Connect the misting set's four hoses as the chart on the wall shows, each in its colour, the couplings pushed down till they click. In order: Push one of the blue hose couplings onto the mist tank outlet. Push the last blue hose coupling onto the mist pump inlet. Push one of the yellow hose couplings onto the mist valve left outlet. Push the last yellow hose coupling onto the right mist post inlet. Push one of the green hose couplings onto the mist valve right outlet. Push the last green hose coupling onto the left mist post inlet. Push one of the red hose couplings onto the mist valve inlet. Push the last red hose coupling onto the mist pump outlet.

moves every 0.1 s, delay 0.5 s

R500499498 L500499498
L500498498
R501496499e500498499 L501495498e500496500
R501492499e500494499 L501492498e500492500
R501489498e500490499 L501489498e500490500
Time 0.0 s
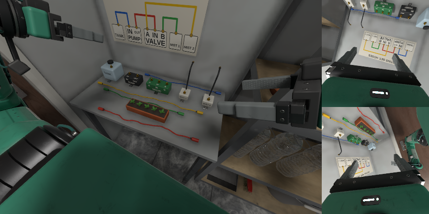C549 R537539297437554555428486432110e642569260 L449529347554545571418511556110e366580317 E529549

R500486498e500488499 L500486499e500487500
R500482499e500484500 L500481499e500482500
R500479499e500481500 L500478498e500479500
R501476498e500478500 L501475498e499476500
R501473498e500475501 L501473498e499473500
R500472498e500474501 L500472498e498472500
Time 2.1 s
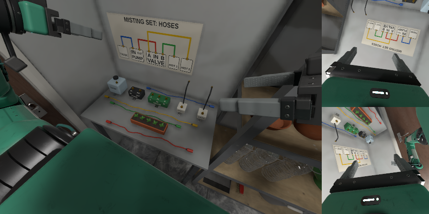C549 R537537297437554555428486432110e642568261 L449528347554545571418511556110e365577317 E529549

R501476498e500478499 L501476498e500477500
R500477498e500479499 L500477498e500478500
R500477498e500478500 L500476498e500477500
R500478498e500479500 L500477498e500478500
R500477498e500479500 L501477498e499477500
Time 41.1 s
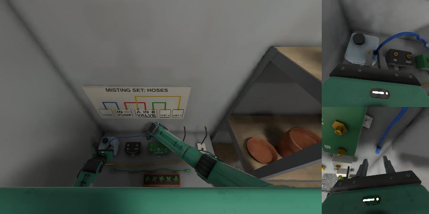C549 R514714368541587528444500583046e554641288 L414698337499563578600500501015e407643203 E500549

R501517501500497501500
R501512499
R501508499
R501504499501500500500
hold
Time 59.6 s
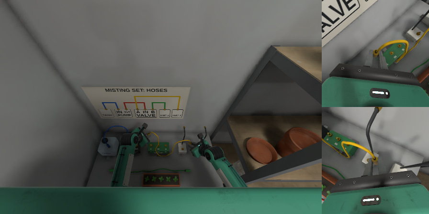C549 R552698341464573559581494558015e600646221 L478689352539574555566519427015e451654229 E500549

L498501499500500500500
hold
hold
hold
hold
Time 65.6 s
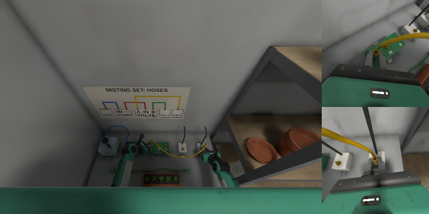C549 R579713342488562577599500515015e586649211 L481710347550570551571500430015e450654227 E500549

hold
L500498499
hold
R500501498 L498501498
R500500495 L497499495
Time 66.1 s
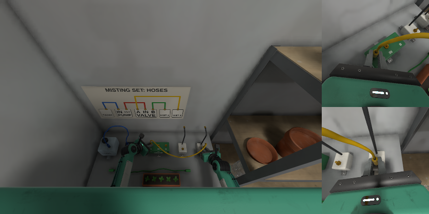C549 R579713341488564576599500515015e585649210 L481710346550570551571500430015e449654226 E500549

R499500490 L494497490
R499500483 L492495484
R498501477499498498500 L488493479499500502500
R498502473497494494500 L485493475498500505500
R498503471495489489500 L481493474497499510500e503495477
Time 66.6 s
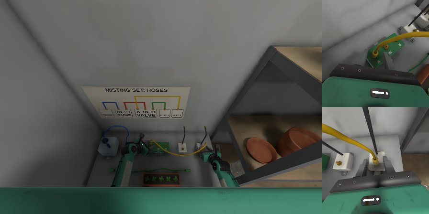C549 R579712341488563577599500515046e585649211 L481709347550570551571500430046e449654227 E500549

R498503470492485484500 L478494475495499516500e508495480
R497503469491482481500 L475494477493499519500e509495484
R495501469490481480500 L472495478492499520500
R492499471490481480500 L470495480492499519500
R487496474490481480500 L468495482491500519500
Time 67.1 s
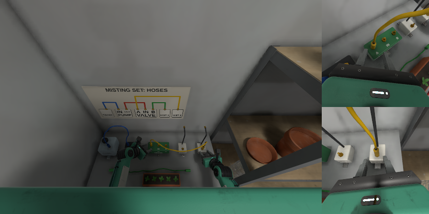C549 R578713332488565575598497519046e587646204 L476707338548572550571502430046e447653219 E500549

R483494477489480480500 L466495483490501519500
R481490483489480480500 L465495485490501518500e495502504
R479488489490480480500 L466495486489502517500
R477487492490480480500 L466495487488503516500
R478487496490481481500 L466495488488504515500
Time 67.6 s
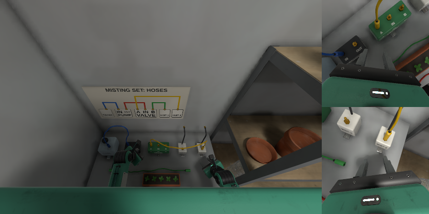C549 R576715317491580560582472550046e595641197 L463704326521589541570516430046e450651211 E500549

R477486498490481481500 L465495487488505515500
R477485499490480481500 L465496487488507515500
R477486500490480481500e490513529 L465497487487508514500
R477488500491480481500 L466498488487509513500
R476490500491480481500 L466499488487510513500
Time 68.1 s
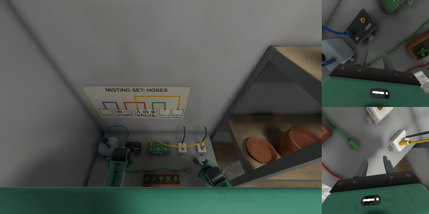C549 R566710309504591542545461580046e598641201 L446702318493597523561522424046e445652213 E500549

R477497500491480481500 L468505488487511513500e477499507
R481507501491481481500 L472512489488511512500
R488515500491481481500 L479517492489512511500
R495519499492481482500 L487521495489513511500
R500520499493484485500 L494521498491511510500
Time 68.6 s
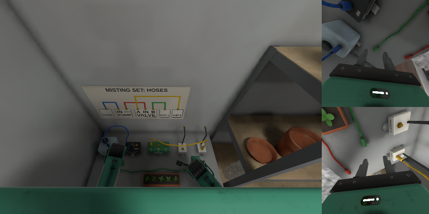C549 R555703308523592531500469595046e595647215 L428700312470595504546518413046e434653217 E500549

R502517499495489490500 L499518499494507507500
R501512499498494495500 L500513499497504504500
R500507499 L500508499
R500504499500500500500 L500504498
hold
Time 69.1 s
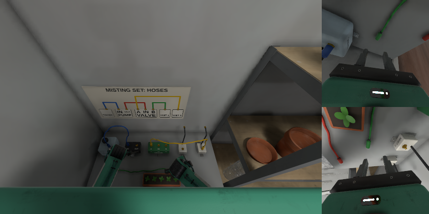C549 R547708308544585528459492591046e590651230 L416707307450586492523505403046e423652221 E500549

hold
hold
hold
hold
hold
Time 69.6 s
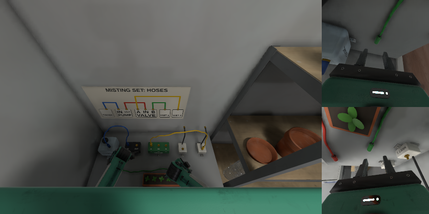C549 R547714308550582529449500586046e589652233 L415713307443582491516500401046e422653224 E500549

hold
hold
hold
R502507497500504500494 L500507499500503500488
R504515496500508500500 L501515498500506500500
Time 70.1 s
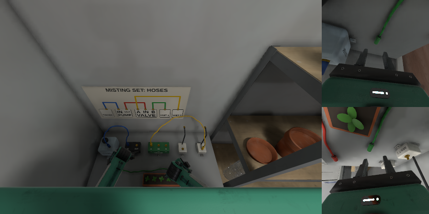C549 R547714309550582529449500586046e589652233 L415714307443582491516500401046e422653224 E500549

R503520496500510500500 L501520497500507499500
R502521496500510501500 L500521498500506499500
R501520497500509501500 L500520499500506500500
R501517498500507500500 L500518500501506500500
R501512499501504500500 L500513500
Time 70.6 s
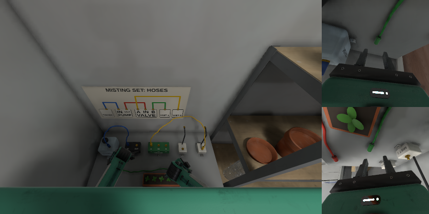C549 R547715308550582528451500587040e588652233 L415715307443582492515500401038e422653223 E500549

R500508499 L500508499
R500505499 L501504499
R500501499500500500500
hold
hold
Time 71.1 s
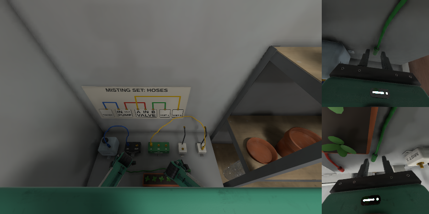C549 R549726307554582519466500594040e582653234 L415725307443582498503500400034e420652223 E500549

R500501500
R500503500
hold
hold
R500503500500500501460 L501501499499500499466
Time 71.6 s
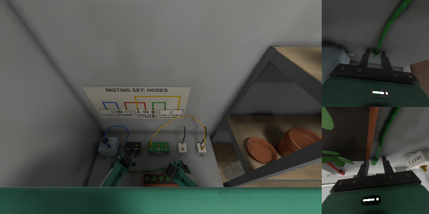C549 R549728307554582519467500595040e581654234 L415728307443582499502501400034e420652224 E500549

hold
R501503500
hold
R502502499 L500500497
R501498499 L501493497
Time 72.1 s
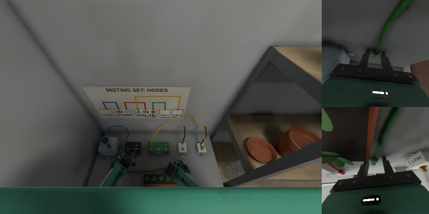C548 R549728307555582519467500595040e580654235 L415728307443582499502501400034e420652224 E500549

R501492499 L501483497
R500480500501501502500 L502465499502500500500
R498470501502502503500 L504450499504499499500
R496464501504505508500 L508441500511497496500
R496463501507508513500 L513439503519496493500e500494472
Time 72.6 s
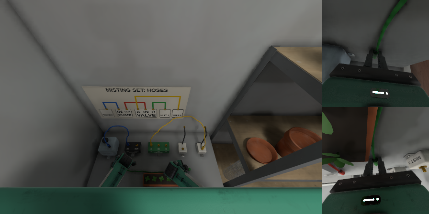C549 R548728307555582519467500595015e580654234 L415728307443582499502501400016e420652224 E500549

R496462503509510518500 L525443506524496490500
R495463503509511521500 L538449509527496488500
R495463506510512522500 L551457512527498486500
R496464509510511522500 L558467513525499485500
R496463513509511522500 L564474514524500484500
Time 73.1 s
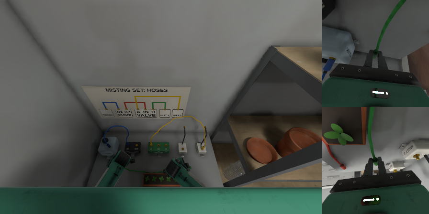C549 R547717307549585519471495596015e583653231 L417708307446584504504508400016e417651217 E500549

R497465517509511523500 L566478514522501483500
R498469523508511523500 L567483513518502481500
R499472528508511523500e496501498 L569486513515503479500
R500478533507510522500e493502503 L568489513512503478500
R502485536506510522500e494503507 L568490514509503477500
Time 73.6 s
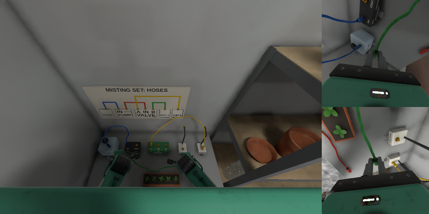C549 R545697311521594528496473596015e588650221 L438684313463584541515548414016e424648204 E500549

R502493537505511523500e494503508 L568491516505502475500
R501502535505511524500e492503506 L567494520502501474500
R498516525505511523500e489502496 L559501528500500473500
R496529514504511522500e488501488 L547510536498499472500
R494535507504511522500e488499485 L527524540495498471500
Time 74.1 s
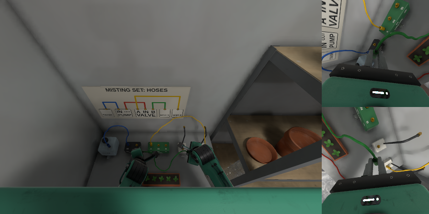C549 R543682324488591540528464589015e587650219 L473675320492574566533565431016e438648201 E500549

R495535505503512522500e491499488 L511537541493496470500
R496533503502512521500e493499491 L503545530492494471500
R497530502502511519500e496500495 L504547517492493473500
R499525499502508514500e498500497 L503542506494494480500
R500519498501505509500 L500535501496496488500
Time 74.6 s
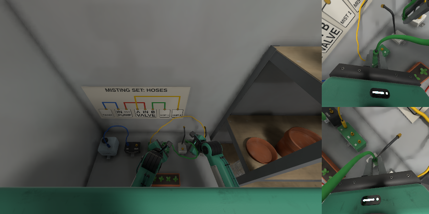C549 R543686339462577552558476578015e582651220 L504675333525567569559546434016e451651212 E500549

R500512498 L498523500498498495500
R499508499500501501500 L498515499
L499506499
R499501499
L500499499
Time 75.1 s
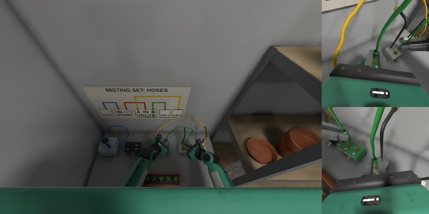C549 R543703341449558564577498564015e580651216 L509696347549557566578505438016e445654226 E500549

hold
hold
hold
hold
hold
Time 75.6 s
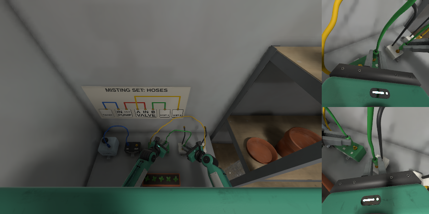C549 R543707341448556565579501562015e580651216 L509703347550556566579500439016e443654228 E500549

hold
hold
hold
R499499499
hold
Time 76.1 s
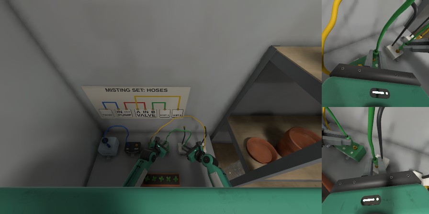C549 R542707341448556565579500562015e580651216 L509703347550556566579500439016e443654228 E500549

hold
hold
hold
R499500499 L499501499
R499501499 L499503499
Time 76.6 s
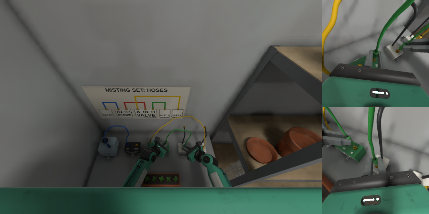C549 R542707341448556565579500562015e580651216 L509703347550556566579500439016e443654228 E500549

R499502500 L499504499
R499502500 L499505499
R499503499 L499505499
R500504499 L500505499
R500506499 L500506499
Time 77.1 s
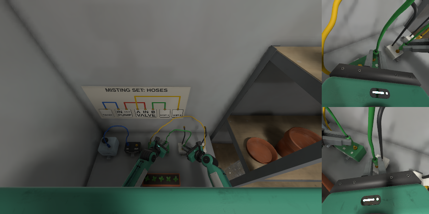C549 R542707341448556565579500562015e579651216 L509704347550556566579500439016e443654228 E500549

R500507499 L499507499
R499508499 L499509499
R499511500 L500512499
R499512500 L500513499
R499514500 L500515499
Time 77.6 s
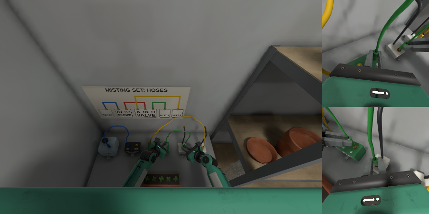C549 R542709341448556565579500562015e580651217 L509706347550556566579500439016e442655229 E500549

R499514500 L500515499
R499510499
R499506499 L500507499
R499502499 L500503499
R499500499 L500501499
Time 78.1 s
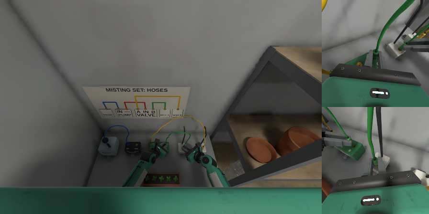C548 R543712343448554566579500562015e581652220 L509709349551554567580500440016e441655232 E500549

R499497499 L500498499
hold
hold
hold
hold
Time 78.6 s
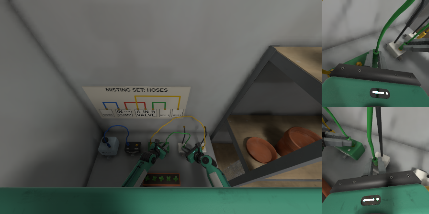C548 R542712342448555566579500562015e581652219 L509709348551554567580500439016e441655231 E500549

R499497499501500500531 L500498499500500500530
hold
hold
hold
hold
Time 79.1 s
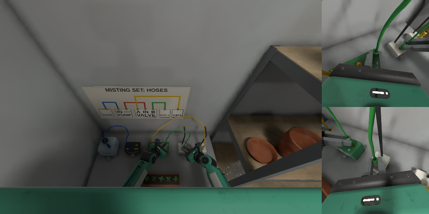C549 R542712341449556565579500562015e580651218 L508709347550556566579500439016e442655230 E500549

hold
R501498498 L499497496
R503496494 L499493491
R508493488500499500500 L499487481
R513490481499499498500e508494483 L498480470500501501500
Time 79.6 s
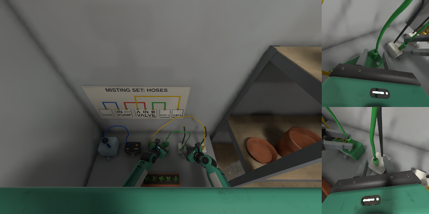C549 R542712341449556565579500562046e580651218 L509709347550556566579500439046e442655230 E500549

R518487474497497493500e509492478 L492478460497502506500
R520487470494493486500e511491479 L481481454493505512500
R520489468491490480500 L472487453489507517500e495492467
R520492466490489476500 L464493455487509521500e489493475
R519493464489489475500 L459497457487509522500
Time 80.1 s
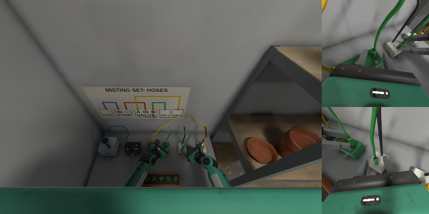C549 R544710339448556565578500562046e582651215 L509707343550556566579500439046e442654225 E500549

R518493462489488474500 L456499457487509523500
R517494461489488474500 L455500458486509523500
R516495461489488474500 L454500459486509522500
R515495461488488474500e507495493 L453501459486510522500
R514495460488488474500 L452501460486510523500
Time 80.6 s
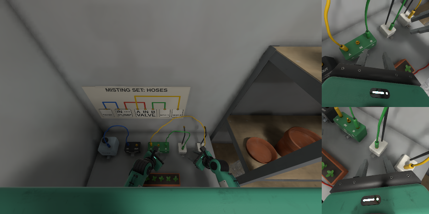C549 R554705324459575551568488573046e588646206 L498699321541575552572508431046e440650207 E500549

R514495460488488474500 L452501461486509523500e480496496
R515496460488488474500 L452501460486509524500e480494495
R515499460488488474500 L452502459486510524500e478493495
R514503461489488474500 L452504461486509523500
R513510466488487473500 L453509462485509523500
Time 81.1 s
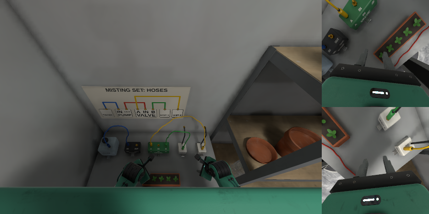C549 R563702304491596528542478588046e594642200 L475698299513596526554515418046e427648201 E500549

R510520475488488474500 L456517465485509523500
R507525486490489477500 L467524474487509521500
R504524494492491482500 L481528487490507517500
R502519499494494488500 L492526495493504511500
R501513500 L498519499497502505500
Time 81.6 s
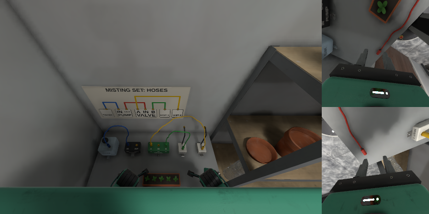C549 R571701284532594511512484598046e598639197 L451699279475597503534512407046e416644198 E500549

R500507500 L500511499
R500503498500500500500
hold
hold
hold
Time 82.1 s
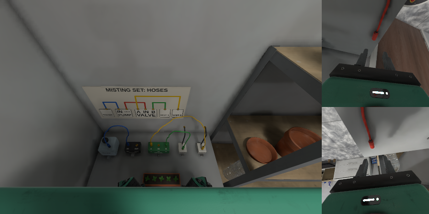C549 R575712277563577505492500600046e596643204 L437711267445583489520500402046e412644202 E500549

hold
hold
L500500500
hold
L500500501
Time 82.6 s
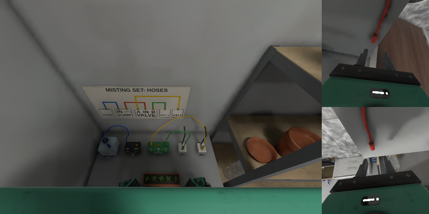C548 R575714277564577505491501600046e595644205 L437714267444582489519500402046e412645203 E500549

hold
hold
R500507498500501498488 L500507502500503502488
R501514497501502496500 L501514504500505504500
R501520497501502496500 L501519505499506504500
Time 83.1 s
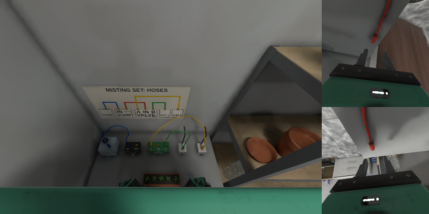C549 R575714277564577505491501600046e595644205 L437714267444582489519500402046e412645203 E500549

R501521498501502496500 L500521505499507504500
R501520499500502496500 L500520503500507504500
R500518500500501497500 L500518501500506503500
R500514499500501498500 L500513500
R500509499 L500509499
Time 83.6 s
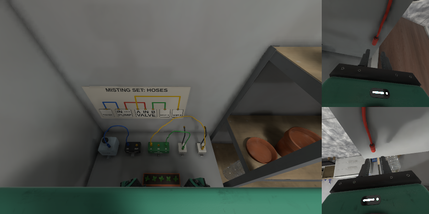C548 R576717276566575504493501600034e594645206 L437717268441580491515500401034e413646205 E500549

R500504499
L500501499
hold
hold
L499501500
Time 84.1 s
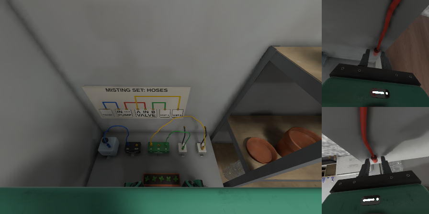C549 R576727275571571503496500600034e589647209 L437726270436577496505500400034e415648209 E500549

L499503500
hold
hold
R500502500500500500466 L499503500500500500467
hold
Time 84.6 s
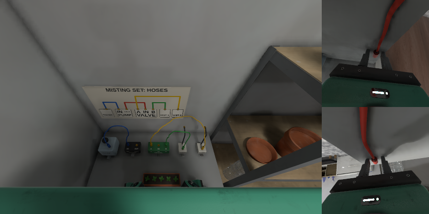C548 R576728276571570503496500600034e588647209 L437728270436577497505500400034e415648209 E500549

hold
L499503499
hold
hold
hold
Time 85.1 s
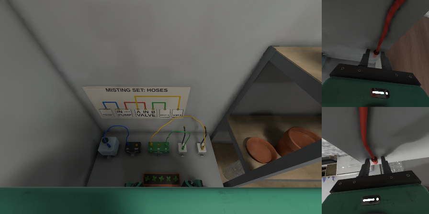C548 R576728276571570503496500600034e588648210 L437728270436576497505501400032e415648210 E500549

hold
R500500500 L499501499
R500493500 L500494499
R499481500501500501500 L501483499
R498461500502501501500 L502465499500499498500
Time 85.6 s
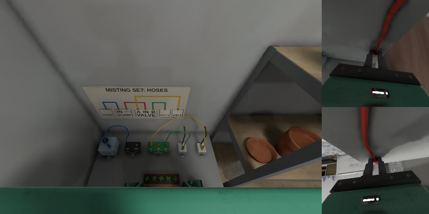C548 R576728276572570503496500600016e588648210 L437728270435576497505501400015e415648210 E500549

R497446500505503502500 L503450500502498496500
R495438504511508505500 L502442505506495492500
R489437509518512508500e486493473 L502441512510491487500
R476442518522514510500e462498473 L504446525512489483500
R463450526524514511500e447502481 L506452538513489481500
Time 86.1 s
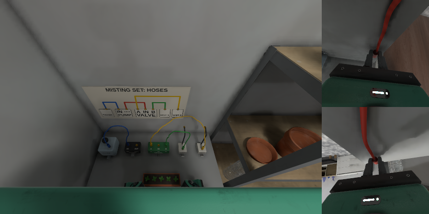C549 R576724275571571503496500600015e589647208 L437724270436577497505500400015e414648208 E500549

R453461534525512513500e448506496 L508462551514489481500
R447471538524510514500 L511470559514489481500
R443478540523508516500 L513477563513489480500
R441483540522507518500 L513481565513490480500
R440486540520505520500 L513484566514490480500
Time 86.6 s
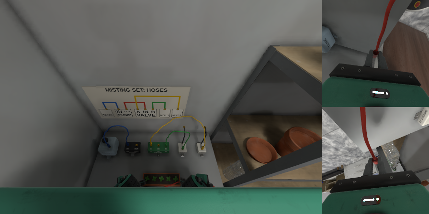C548 R569694280562578510512477597015e585643197 L439696276452588501517511402015e408643202 E500549

R438488541518504521500e472507522 L513486566514489479500e524511531
R439490541515502522500e479508527 L513489565513490479500e525510531
R441492543513501524500e479507528 L513490567513490479500e524508533
R443495548511501527500e479506530 L513494568513489479500e523506533
R449501551509501529500e495509539 L511502564513489479500e522503528
